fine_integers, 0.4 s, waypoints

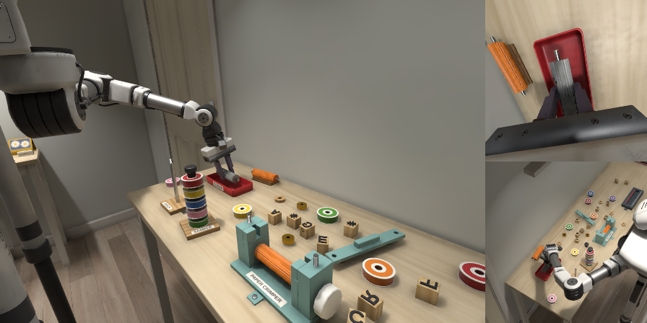R 696 117 52, 21 -7 -98, -98 -1 -21, 31. Base. Camera 252 -650 389, 53 79 -32, 81 -58 -8
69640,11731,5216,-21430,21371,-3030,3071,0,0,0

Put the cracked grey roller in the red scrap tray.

69688,11662,2459,-21437,21349,-3045,0,-19,-12,-1
